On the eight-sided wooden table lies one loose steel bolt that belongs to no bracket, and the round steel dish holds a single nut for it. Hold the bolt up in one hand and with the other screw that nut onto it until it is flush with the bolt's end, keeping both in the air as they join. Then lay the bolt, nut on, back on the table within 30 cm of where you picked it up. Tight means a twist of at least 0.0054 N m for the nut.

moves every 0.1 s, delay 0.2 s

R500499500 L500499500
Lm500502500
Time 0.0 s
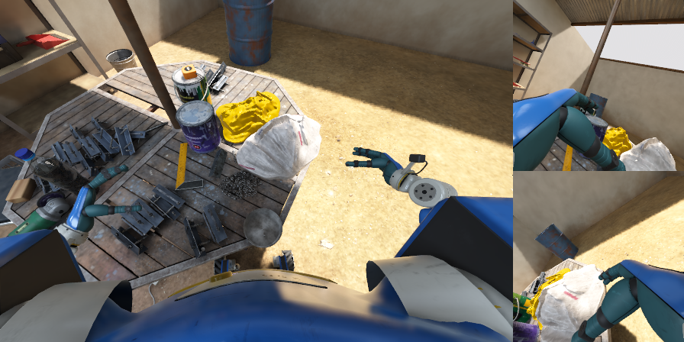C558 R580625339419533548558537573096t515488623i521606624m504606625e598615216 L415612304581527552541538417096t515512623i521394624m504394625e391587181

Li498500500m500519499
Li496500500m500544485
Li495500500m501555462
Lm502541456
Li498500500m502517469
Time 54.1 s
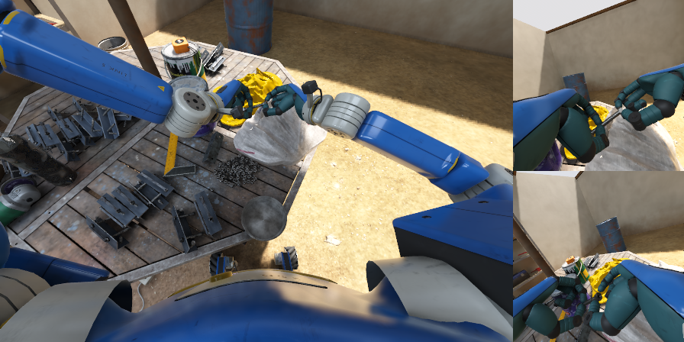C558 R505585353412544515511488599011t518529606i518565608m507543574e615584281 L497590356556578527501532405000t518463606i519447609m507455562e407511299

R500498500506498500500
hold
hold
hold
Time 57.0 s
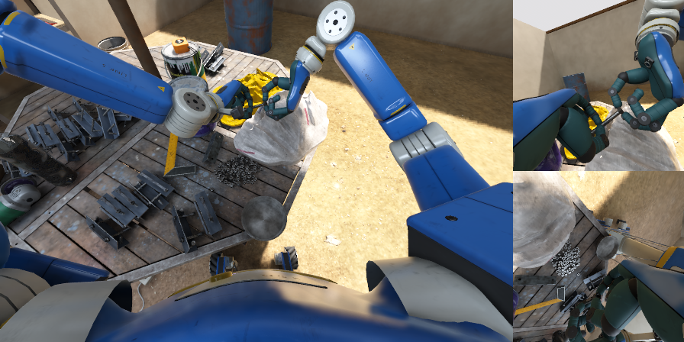C558 R504584353412544516511553416002t518534606i518558608m507543569e588581308 L497590356556578527501532405000t518463606i519447609m507455562e407511299

R500498501447526510500
R500499501447526510500
R500499500447526509500e505531474
R501499500447526509500
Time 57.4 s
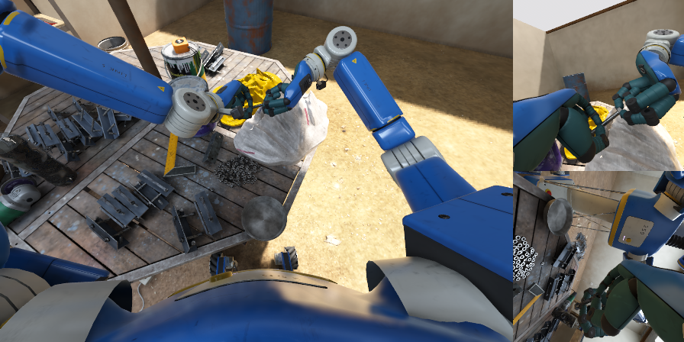C558 R504583353412544516475485404002t518534606i518558608m507543569e588590302 L497590356556578527501532405000t518462606i519447609m507455562e407511299

R501499500447526510500
R501500500447527510500
R501500500447527510500
R501500500447527510500
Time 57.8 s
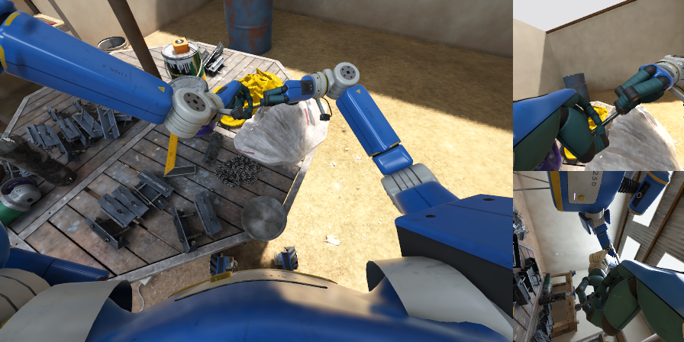C558 R504584354412544516454427450002t518534606i518558608m507543569e593601289 L497590356556578527501532405000t518462606i519447609m507455562e407511299

R500500500447526510500
R500499499447526510500
R498499498448526510500
R498498497450525510500
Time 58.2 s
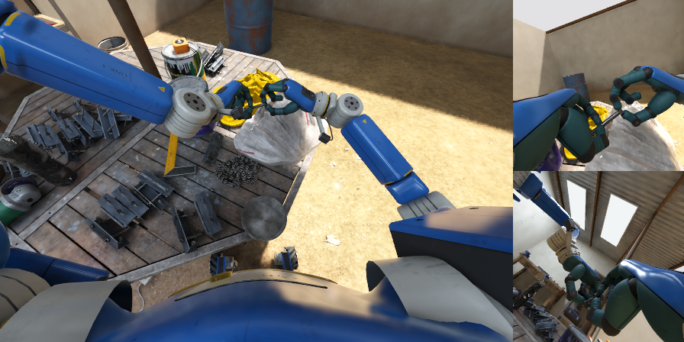C558 R504584354412544516460412526002t518534606i518558608m507543569e605601277 L497590356556578527501532405000t518462606i519447609m507455562e407511299

R499498497451524510500e538400530
R501499500449526509500 Lt502491495
R502501501447527508500 Lt502491496
R502502499446527508500
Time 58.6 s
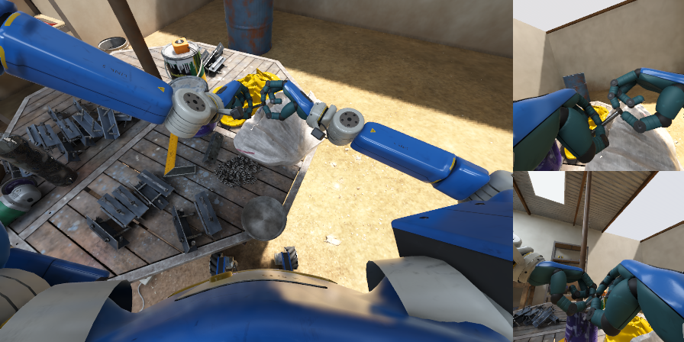C558 R503584353411542515489447584002t517534606i518558608m507543569e620568285 L497590356556578527501532405000t518462606i519447609m507455562e407511299

R501502497446527508500
R500501497446526508500
R499500497446526508500
R498499497446526509500
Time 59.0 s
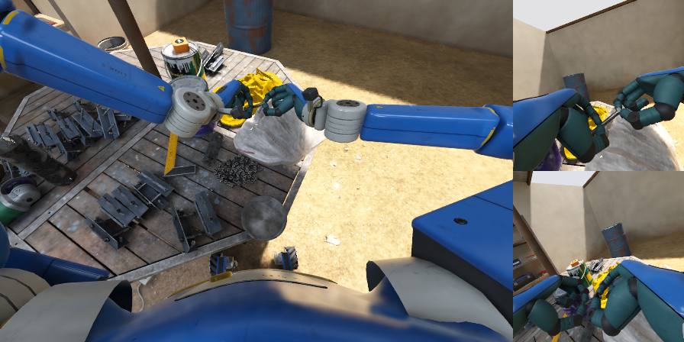C558 R505585354411543517526515595002t517534606i518558608m507543569e617548294 L497590356556578527501532405000t518462606i519447609m507455562e407511299

R498498496446525509500e480479519
R498497496446525509500e480484518
R498497497446525509500e481490517
R497497497446526510500
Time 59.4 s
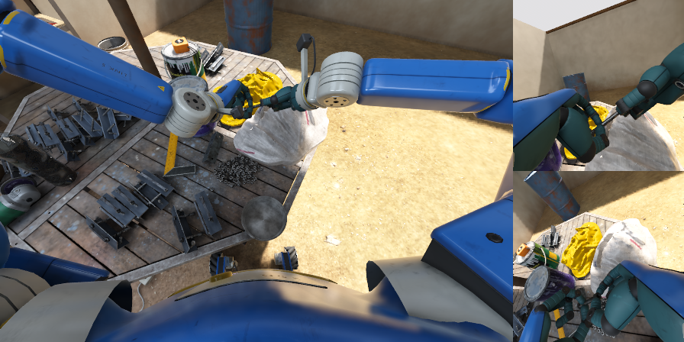C558 R505585353412543517546574549002t518534606i518558608m507543569e610540301 L497590356556578527501532405000t518462606i519447609m507455562e407511299

R497497498453523509500e484501514
R498498497471514505500
hold
hold
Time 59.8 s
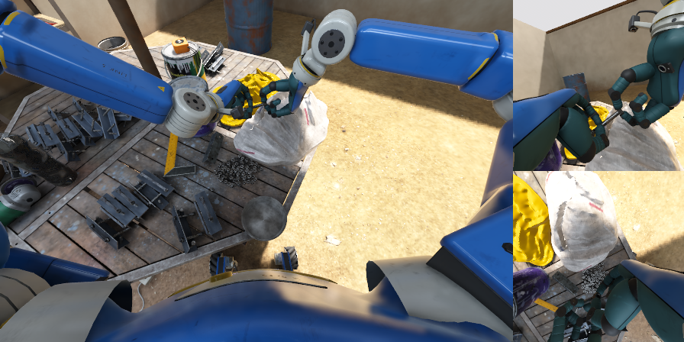C558 R504585353412544517540589479002t518534606i518558608m507543569e605539305 L497590356556578527501532405000t518462606i519447609m507455562e407511299

hold
Rt500501500i500498499
Rt500501500i500499500
Rt500499500i500501500
Rt500497500i500503500
Rt500495500i500505500
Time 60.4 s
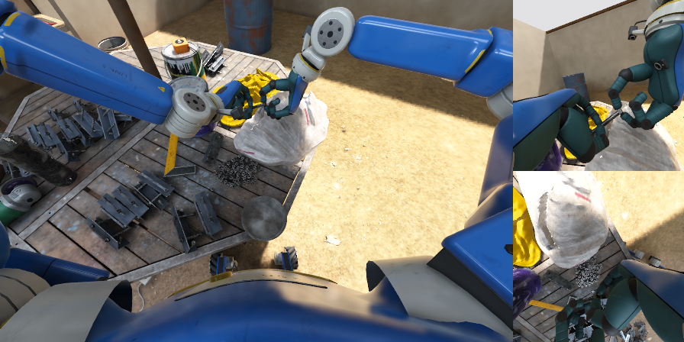C558 R504585352412544516539588475002t518533607i518558608m507543569e605539305 L497590356556578527501532405000t518462606i519447609m507455562e407511299

Rt500494501i499507500m500500502
Rt500498500i499505500m500500504
Rm500500504
Rm500500503
